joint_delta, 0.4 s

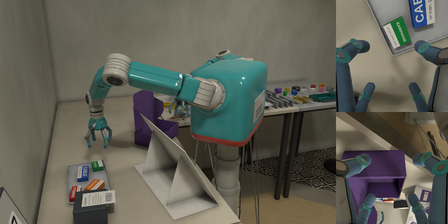R joints 64 76 -81 119 -77 44 92, 379 -217 926, 1 53 -85, -69 61 38, 80, tips 0 -47 123, 46 0 123, 0 46 123, -47 0 123. L joints 104 58 -126 88 119 -53 -78, 509 332 945, 0 -1 -100, 35 94 -1, 85, tips 0 49 123, 49 0 123, 0 -49 123, -48 0 123. Torso joints 487. Base. Camera -364 1275 1538, 45 -83 -34, -88 -47 -1

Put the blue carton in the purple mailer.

R501498499500497500501499t500500500i500500500m500500499r500500500 L415578547376514448466501t500500500i500500500m500499500r500500500 B500500500
